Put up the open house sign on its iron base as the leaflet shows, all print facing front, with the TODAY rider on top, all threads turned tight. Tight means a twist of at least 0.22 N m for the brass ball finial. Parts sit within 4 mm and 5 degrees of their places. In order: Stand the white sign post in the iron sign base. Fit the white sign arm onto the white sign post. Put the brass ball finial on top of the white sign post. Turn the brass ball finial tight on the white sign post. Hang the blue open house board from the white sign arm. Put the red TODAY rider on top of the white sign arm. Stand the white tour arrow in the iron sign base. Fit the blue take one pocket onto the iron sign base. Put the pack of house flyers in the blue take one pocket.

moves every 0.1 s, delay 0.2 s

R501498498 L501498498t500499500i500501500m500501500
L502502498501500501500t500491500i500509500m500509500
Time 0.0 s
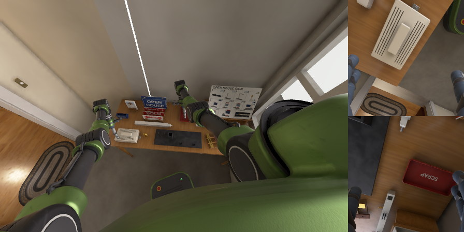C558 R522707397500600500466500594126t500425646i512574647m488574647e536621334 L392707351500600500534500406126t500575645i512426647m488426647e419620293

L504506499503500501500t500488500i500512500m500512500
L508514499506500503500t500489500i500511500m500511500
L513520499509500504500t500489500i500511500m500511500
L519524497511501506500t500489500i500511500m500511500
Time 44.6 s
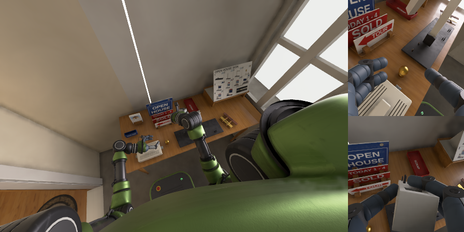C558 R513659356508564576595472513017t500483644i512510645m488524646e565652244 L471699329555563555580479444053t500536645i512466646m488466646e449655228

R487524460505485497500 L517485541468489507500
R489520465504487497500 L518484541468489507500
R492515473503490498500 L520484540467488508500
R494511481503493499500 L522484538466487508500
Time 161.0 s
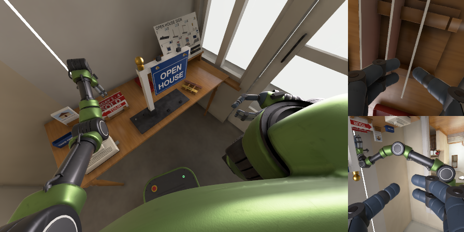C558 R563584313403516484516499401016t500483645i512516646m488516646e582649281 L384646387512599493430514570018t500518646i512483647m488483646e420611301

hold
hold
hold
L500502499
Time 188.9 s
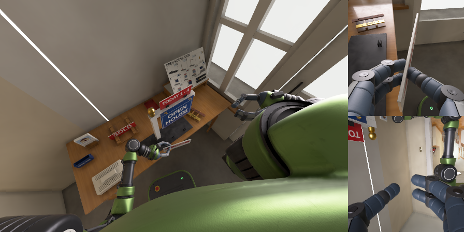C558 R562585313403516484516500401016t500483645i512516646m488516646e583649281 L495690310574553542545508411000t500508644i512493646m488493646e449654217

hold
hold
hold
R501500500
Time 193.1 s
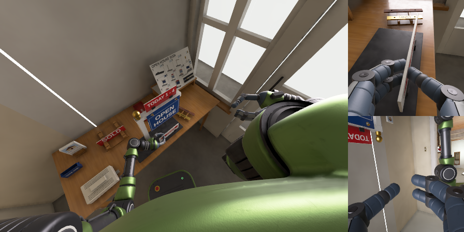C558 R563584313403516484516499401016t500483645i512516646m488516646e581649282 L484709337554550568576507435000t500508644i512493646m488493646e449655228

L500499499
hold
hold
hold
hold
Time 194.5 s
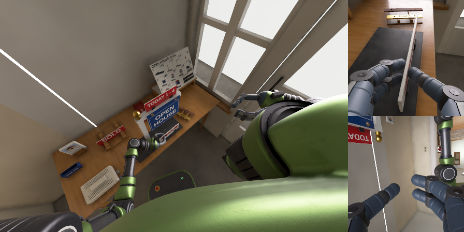C558 R563584313403516484516499401016t500483645i512516646m488516646e581649282 L484709337553550568576507435004t500511645i512491647m488490646e449655228

Lm500496501
Li500498500
Lt500501500
L499497499m500499500
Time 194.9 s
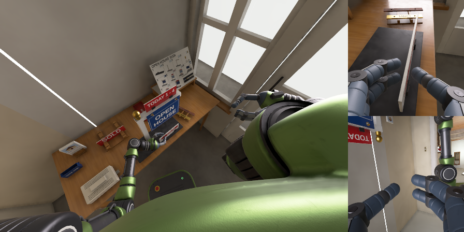C558 R563584313403516484516499401016t500483645i512516646m488516646e581649282 L484709337553550568576507435016t500517645i512484647m488485646e449655228

L499495499
L499488498
L500481498
L501473494498498499500
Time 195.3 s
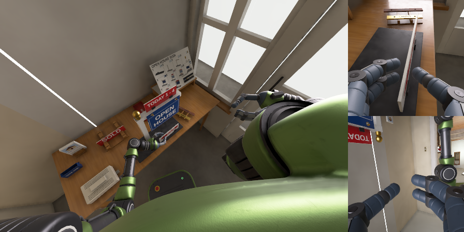C558 R563584313403516484516499401016t500483645i512516646m488516646e581649282 L484708337553550568576507435017t500518645i512483647m488484647e449655228

L502468489496496497500t500503500i500497500m500496500
L501469480492491495500t500512500i500488500m500488500
L499473472488487493500t500512500i500488500m500488500
L493479464483482491500
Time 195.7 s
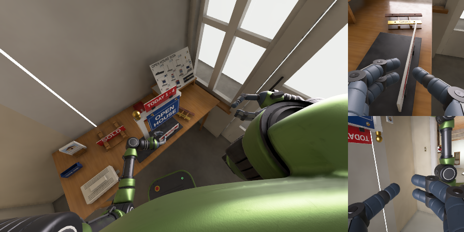C558 R563584313403516484516499401016t500483645i512516646m488516646e581649282 L484700335552552568578503438020t500519645i512482647m488482647e449655222

L486485461478479488500
L475491462475478487500
L465495466473478486500
L455500472473478486500
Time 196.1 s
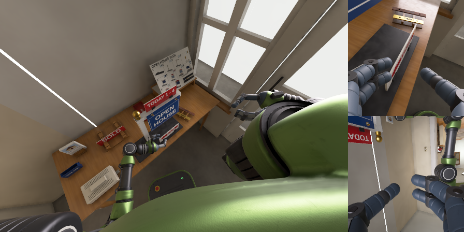C558 R563584313403516484516500401016t500483645i512516646m488516646e581649282 L481693323544561566589483457042t500530645i512471647m488471647e452653207

L447503477473478486500
L440505482474478487500
L435506485475477487500
L432506487478476488500
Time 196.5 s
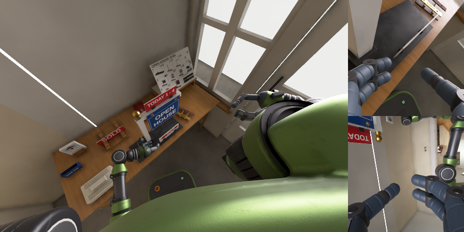C558 R563584313403516484516500401016t500483645i512516646m488516646e581649282 L466693314539573555591459489042t500530645i512471647m488471647e458652205

L431506487480475489500
L431506487482473490500
L430506487484472491500
L430506486485471492500
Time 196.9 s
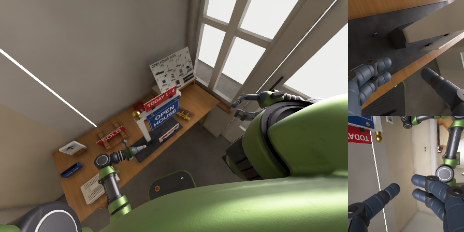C558 R563584313403516484516499401016t500483645i512516646m488516646e582649282 L443696309537581546581448526042t500530645i512471647m488471647e462653212

L430507485486471492500
L430506485486471492500
L430506484487471492500
L430505483487471492500
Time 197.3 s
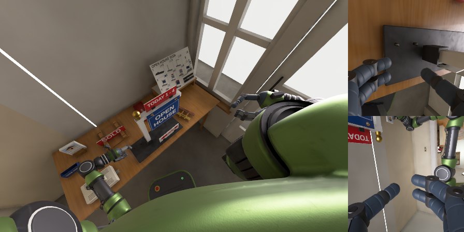C558 R563584313403516484516500401016t500483645i512516646m488516646e582649282 L420698304531585543561448559042t500530645i512471647m488471647e460654220

L430505482487472492500
L431505481487472492500
L431505481487472491500
L431505481487472491500
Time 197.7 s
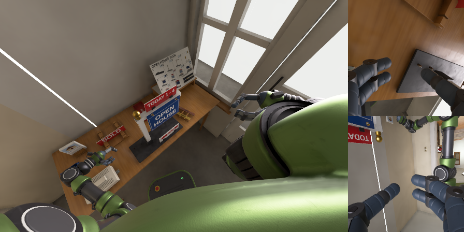C558 R563584313403516484516499401016t500483645i512516646m488516646e582649282 L397699299527588539532454583042t500530645i512471647m488471647e453655226

L431504480487472492500
L432504480487473492500
L432503480488473492500
L432503480488472492500
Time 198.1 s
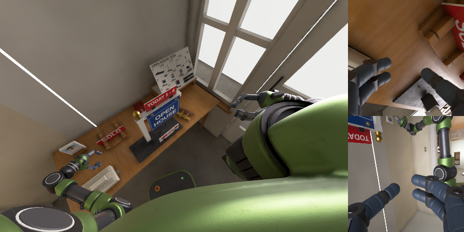C558 R563584313403516484516499401016t500483645i512516646m488516646e582649282 L374701292525591534498465594042t500530645i512471647m488471647e440654230

L432503479488472492500
L433504478488472492500
L434504479488473493500
L439503480489475493500
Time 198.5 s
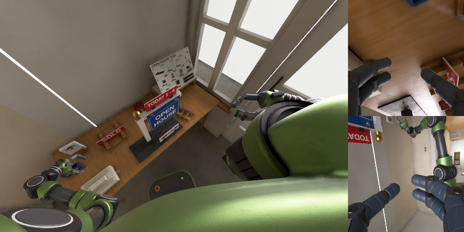C558 R563584313403516484516499401016t500483645i512516646m488516646e582649282 L351703286525592529465481592042t500530645i512471647m488471647e425652233

L446503483490478494500
L458502486493482496500
L470501490495487498500
L484500494497493499500
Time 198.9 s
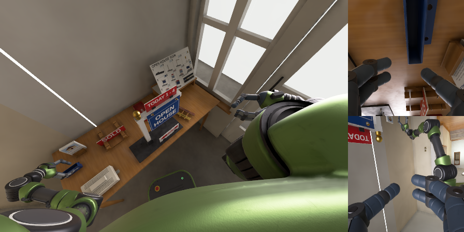C558 R563584313403516484516500401016t500483645i512516646m488516646e582649282 L331704279525594525439496579042t500530645i512471647m488471647e411646235

L493499497
L498499498499499500500
L500499499
hold
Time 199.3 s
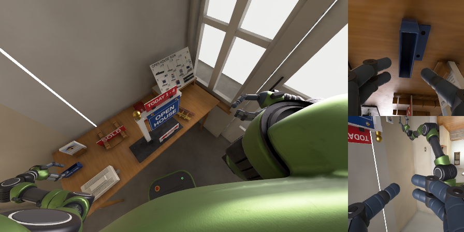C558 R563584313403516484516500401016t500483645i512516646m488516646e582649282 L325705277525594524432500574042t500530645i512471647m488471647e407645235

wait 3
L501500500
hold
hold
L501499500
hold
hold
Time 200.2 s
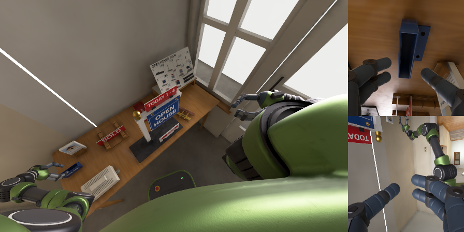C558 R563584313403516484516500401016t500483645i512516646m488516646e582649282 L325705277525594523432500573042t500530645i512471647m488471647e407645235

hold
L501502499
L501506499
L502511499500499500500
L503515500
L503519501
L503521501
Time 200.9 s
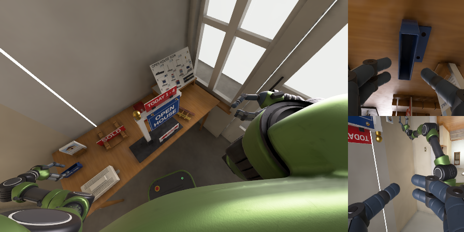C558 R563584313403516484516500401016t500483645i512516646m488516646e582649282 L325707277525594523432500573042t500530645i512471647m488471647e408645235

L503520501
L503517501
L502512501
L501508501
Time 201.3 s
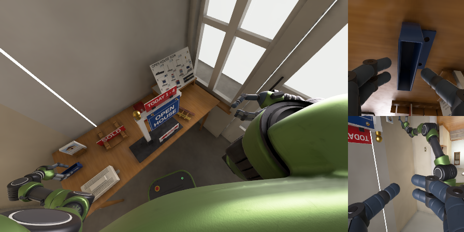C558 R563584313403516484516500401016t500483645i512516646m488516646e582649282 L326714278525594523432500573042t500530645i512471647m488471647e407645236

L501504500
hold
hold
Lt500496500i500505500m500505500
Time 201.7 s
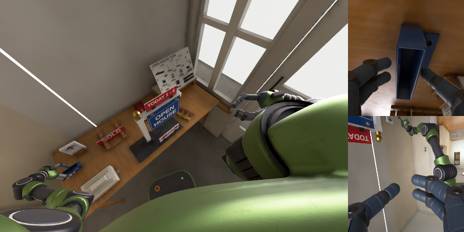C558 R563584313403516484516500401016t500483645i512516646m488516646e582649282 L326717278525594523432500573042t500530645i512471647m488471647e407644236

Lt500495500
Li500505500m500505500
Lt500495500i500505500m500505500
Lt500495500i500505500m500505500
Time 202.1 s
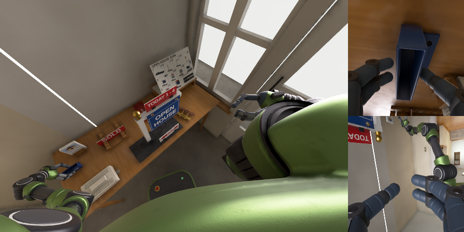C558 R563584313403516484516500401016t500483645i512516646m488516646e582649282 L327717278525594523432500573034t500526645i512475647m488475647e407644236

Li500505500m500505500
Lt500495500i500505500m500505500
Lt500499500i500501500m500501500
Lt500494498i500505498m500505498
Lt500487495i500509496m500509496
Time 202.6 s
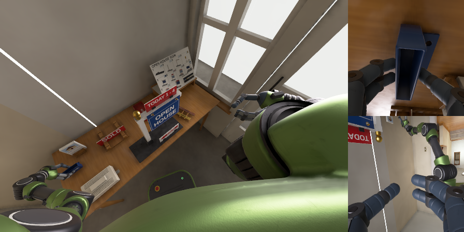C558 R563584313403516484516500401016t500483645i512516646m488516646e582649282 L327717278525594523432500573024t500522645i512480647m488480647e407644236

Lt500483493i500513495m500513495
L500497499t500485494i500512496m500512496
L500494499t500485494
L501488499m500513496
L501483499i500513496
L501478499
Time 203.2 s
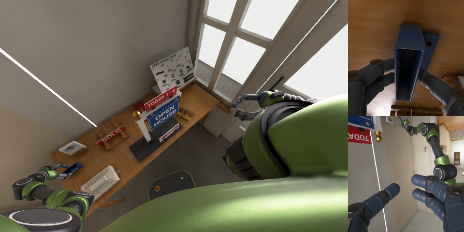C558 R563584313403516484516499401016t500483645i512516646m488516646e582649282 L327716278525594523432500573023t500520644i512480646m488480646e408645236

L500476500
L500478500
L501483500
L501489499
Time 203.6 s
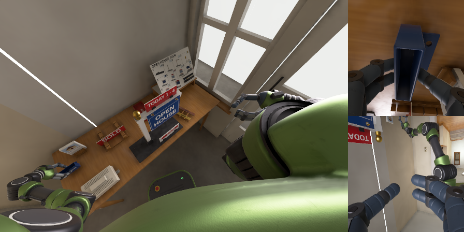C558 R563584313403516484516500401016t500483645i512516646m488516646e582649282 L326709278525594523432500573023t500520644i512480646m488480646e409645236

hold
hold
hold
L502498500500502501500
